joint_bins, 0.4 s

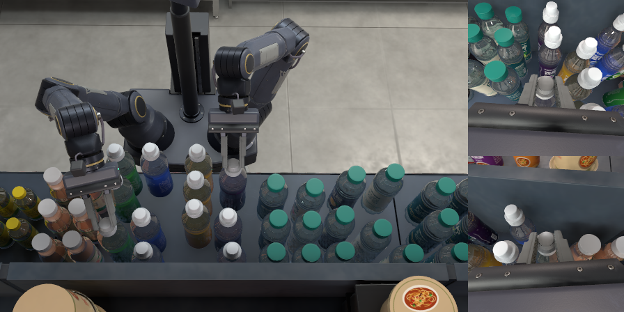R joints 1 25 63 46 120 -84 15, 559 -134 1498, 75 20 -63, 25 -97 0, 27. L joints 57 -6 98 66 144 -84 28, 415 142 1497, 74 0 -67, 1 -100 0, 27. Torso joints 588. Base. Camera 915 130 2553, -44 1 -90, 0 100 1

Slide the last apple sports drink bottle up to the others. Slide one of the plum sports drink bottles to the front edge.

129 121 127 139 128 127 140 0 158 90 126 121 140 116 160 0 128 128 128 128
